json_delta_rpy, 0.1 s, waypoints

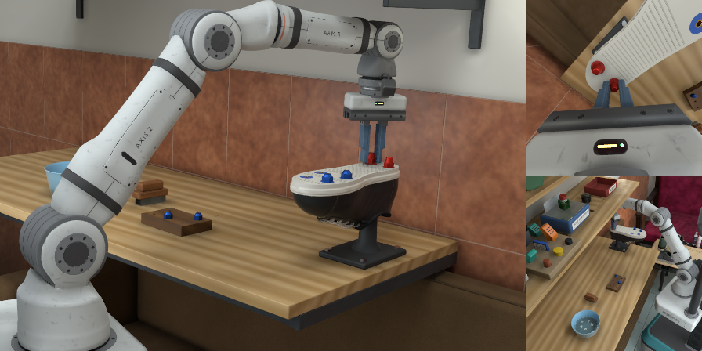R 675 7 190, 0 1 -100, -94 34 0, 16. Base. Camera -330 -1206 478, 52 83 -21, 85 -52 4

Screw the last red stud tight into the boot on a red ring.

{"arm": {"position": {"x": -0.1, "y": 0.3, "z": -0.1}, "rotation": {"roll": -0.3, "pitch": 0.2, "yaw": -52.3}, "grip": 0.00}, "base": {"forward": 0.8, "left": 0.0, "turn_left": 0.0}}
